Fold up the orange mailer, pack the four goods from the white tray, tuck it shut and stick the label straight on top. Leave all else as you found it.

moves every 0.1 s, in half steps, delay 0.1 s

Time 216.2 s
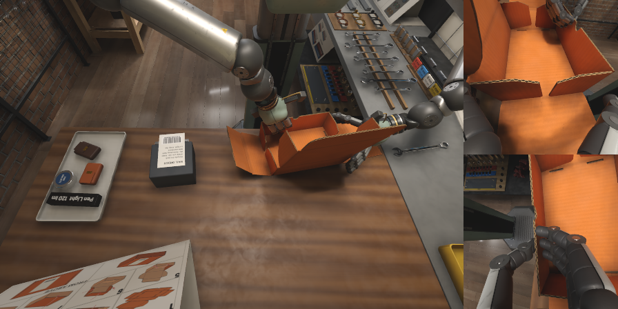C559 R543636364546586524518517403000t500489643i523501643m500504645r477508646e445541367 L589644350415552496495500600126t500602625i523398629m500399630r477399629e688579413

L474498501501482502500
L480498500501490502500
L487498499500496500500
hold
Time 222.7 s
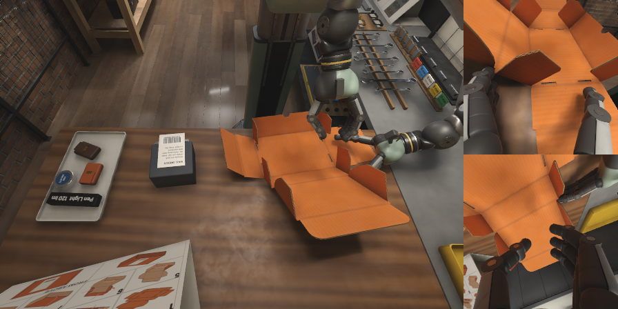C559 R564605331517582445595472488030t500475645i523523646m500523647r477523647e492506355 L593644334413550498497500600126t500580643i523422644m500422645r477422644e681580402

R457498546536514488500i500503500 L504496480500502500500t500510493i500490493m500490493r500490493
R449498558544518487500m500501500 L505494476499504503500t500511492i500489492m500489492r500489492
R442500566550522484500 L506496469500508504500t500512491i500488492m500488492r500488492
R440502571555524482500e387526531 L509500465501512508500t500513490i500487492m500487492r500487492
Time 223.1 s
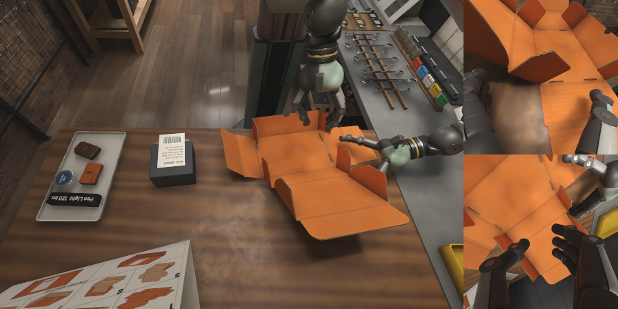C559 R555605342520592467590470469036t500473645i523526647m500526647r477526647e477507357 L595643329413548499499500600126t500589636i523411637m500411637r477411637e679579398

R437508570555526480500e384536539 L506498464503514512500t500511490i500488493m500488493r500488493
R435516569552530479500e385548547 L504498465504516514500t500508493
R436530566545534478500 L501500469502518514500m500497498
R435544560538538478500 L501502469502516514500
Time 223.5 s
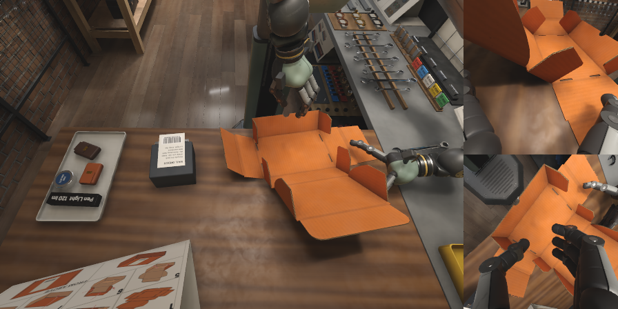C559 R541607357531595498576474440036t500472645i523526647m500526647r477526647e452514366 L596643321409540510510498599126t500601626i523398629m500397629r477397629e669576384

R441556553532542479500 L502500466502514514500e390468416
R450564545525544482500 L505498467501512513500e399486442
R468566536518542487500 L507500473500510511500e411512468
R489560529513536490500 L504500479502510510500
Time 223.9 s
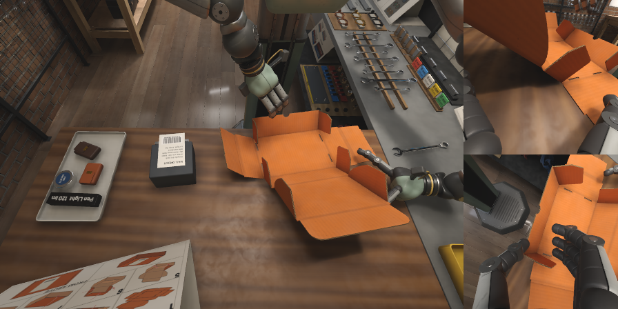C559 R531618366544590506553480417036t500472645i523526647m500526647r477526647e431530381 L597643314407531519520499598126t500602625i523397629m500397629r477397629e648571368

R508550518508528494500 L502498484502510510500
R515536509504520498500 L500500491501508508500
R511520504502512499500 L501502502
R505506502500504500500
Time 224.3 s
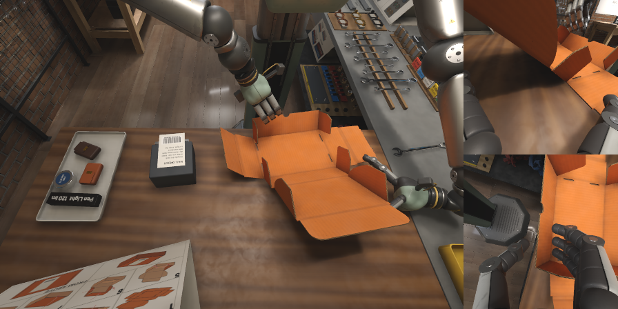C559 R531630370549587502531485406036t500472645i523526647m500526647r477526647e428539384 L598643310407524528529500596126t500602625i523397629m500397629r477397629e632579367

R502498504
L501498506500500500500
R501498502
hold
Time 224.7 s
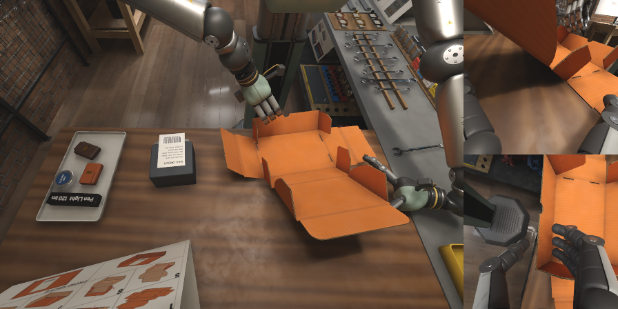C559 R531630370549587502530485406036t500472645i523526647m500526647r477526647e428539384 L598643310407524528529500596126t500602625i523397629m500397629r477397629e632580367

hold
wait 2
R503498503
hold
hold
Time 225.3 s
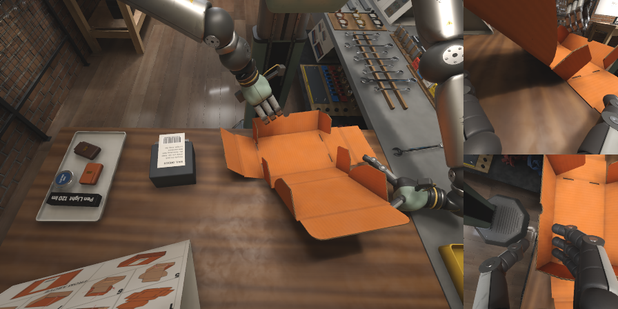C559 R532630370549587502531485406036t500472645i523526647m500526647r477526647e428539384 L598643310407524528528500596126t500602625i523397629m500397629r477397629e632580367

hold
R507512501502506499500 L499496507
R513526501502514499500
R515530500503516501500
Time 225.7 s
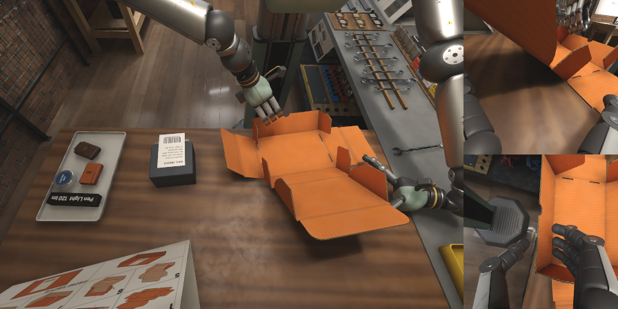C559 R532631370549587502529485405036t500472645i523526647m500526647r477526647e429540383 L598643310407524528528500596126t500602625i523397629m500397629r477397629e632580367

R514526502502516499500
R512520503502512499500
R508514503502510499500
R504506500
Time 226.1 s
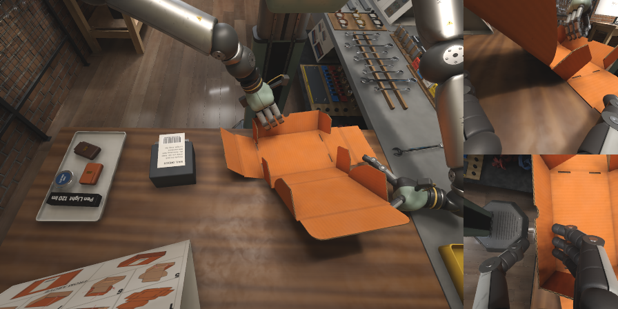C559 R535637370549587498518487403036t500472645i523526647m500526647r477526647e431544380 L598643310407524528528500596126t500602625i523397629m500397629r477397629e632580367

R501502502e504494494
R501500502e502494495
hold
hold
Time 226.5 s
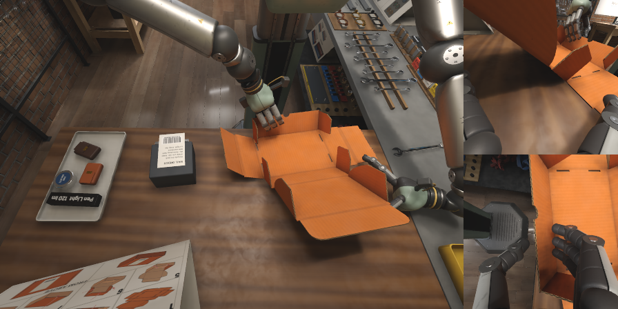C559 R536638370550587497516488402036t500472645i523526647m500526647r477526647e432544379 L598643310407524528528500596126t500602625i523397629m500397629r477397629e632580367

Rt500502500i500498500m500498500r500498500
Rt500505500i500495500m500495500r500495500
Rm500495500r500495500
Rt500505500i500495500m500495500r500495500
Rt500505500i500495500m500495500r500495500
Rt500505500i500495500m500495500r500495500
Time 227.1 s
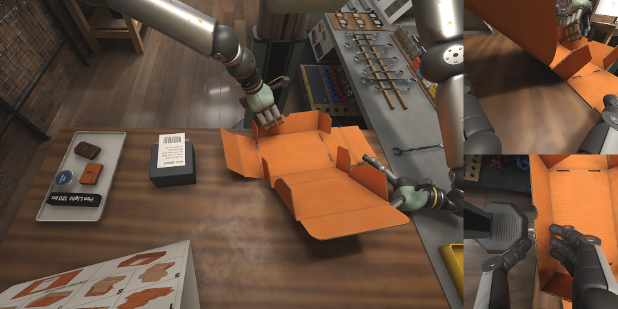C559 R536638370550587497516488402028t500476645i523522647m500522647r477522647e432544379 L598643310407524528528500596126t500602625i523397629m500397629r477397629e632580367

Rt500505500i500495500m500495500r500495500
Rt500505500i500495500m500494500r500494500
Rt500505500i500495500m500494500r500494500
Rt500505500i500495500m500494500r500494500
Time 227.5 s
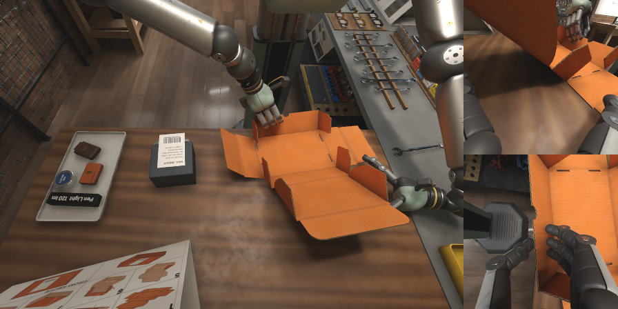C559 R536638370550587497516488402015t500482645i523516647m500515647r477516647e432544379 L598643310407524528528500596126t500602625i523397629m500397629r477397629e632580367

Rt500501500i500495500m500494500r500499499
Ri500495500m500494500
Rt500499500i500495500m500494500
Ri500495500
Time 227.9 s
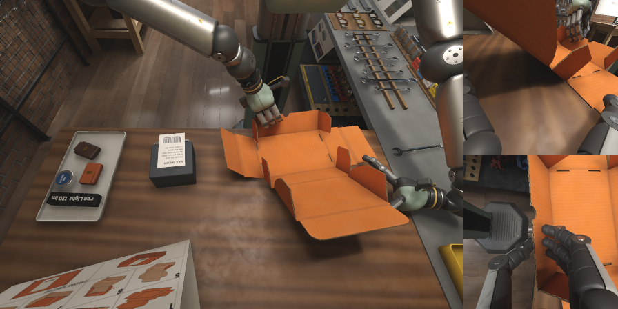C559 R536638370550587497516487402007t500484645i523510647m500508647r477514647e432544380 L598643310407524528528500596126t500602625i523397629m500397629r477397629e632580367

Rt500507498i500498499m500497499r500497499
Rt500519492i500493496m500492496r500491497
Rt500528484i500488493m500486492r500485494
Rt500529483i500488494m500483491r500483493
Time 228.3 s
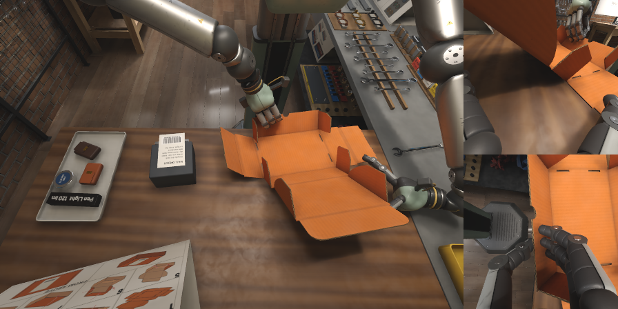C559 R536638370550587497516487402003t500486645i523505645m500507647r477513646e432544380 L598643310407524528528500596126t500602625i523397629m500397629r477397629e632580367

Rt500526485m500480490r500482492
hold
Rr500484493
hold
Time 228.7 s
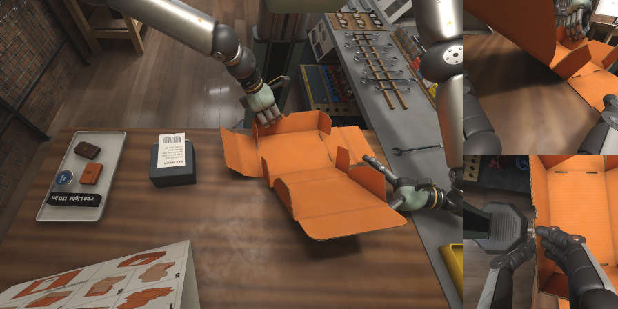C559 R536638370550586496516486402000t500489644i523501643m500507647r477512646e431544380 L598643310407524528528500596126t500602625i523397629m500397629r477397629e632580367

hold
R501498497507500501500
R501492488512500503500
R503490483512500503500
R504490480512500503500
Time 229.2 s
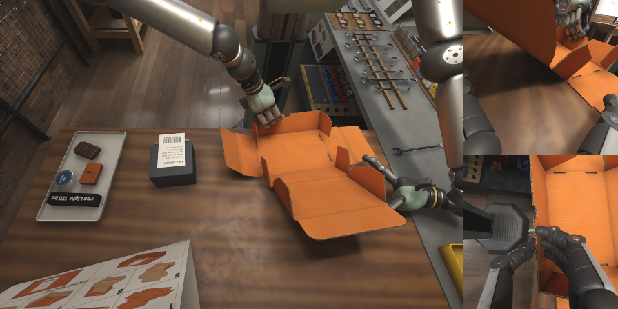C559 R536637369550587498516489402000t500489643i523501643m500506646r477511646e432543379 L598643310407524528528500596126t500602625i523397629m500397629r477397629e632580367

R508488479511502504500i500490496r500487495
R511488482508504503500
R519492485507508501500
R526496488507510501500
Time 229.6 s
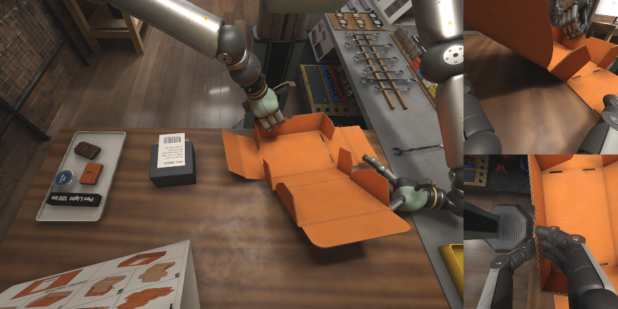C559 R537635364548587505514498401000t500489643i523501643m500505646r477509646e436541375 L598643310407524528528500596126t500602625i523397629m500397629r477397629e632580367

R532498492504512500500
R536498492503516501500
R537498494501516502500e535502471
R536498492500514500500e534500474
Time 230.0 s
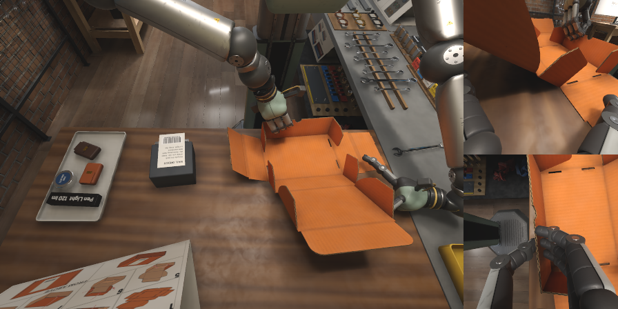C559 R544634361549587504505502400000t500489643i523501644m500505646r477509646e441542370 L598643310407524528528500596126t500602625i523397629m500397629r477397629e632580367

R533498491500510500500
R531500490500508500500
R526502490t500524486i500490494r500487493
R520502491
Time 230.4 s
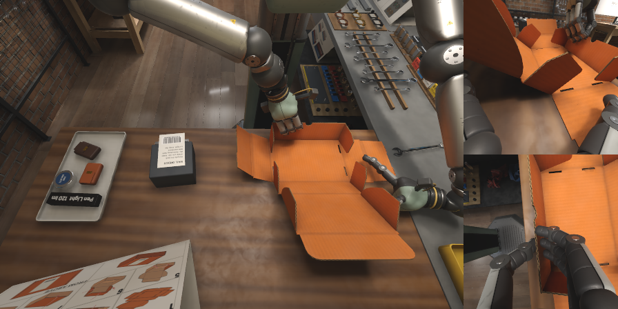C559 R551634359549587500497502400000t500489643i523501644m500505646r477509646e447542365 L598643310407524528528500596126t500602625i523397629m500397629r477397629e632580367

R513502494
R508504499
R504508498503500501500
R500512496506500499500
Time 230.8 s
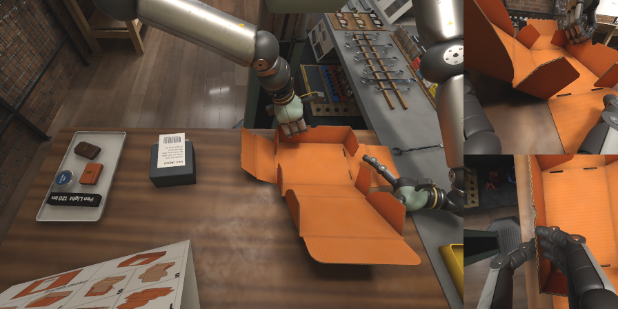C559 R554635357549587499496501400000t500489643i523501643m500505646r477509645e450543363 L598643310407524528528500596126t500602625i523397629m500397629r477397629e632580367

R499512494511500500500
R498510490516500502500m500483491r500489495
R498512490518500501500
R497512488518500501500
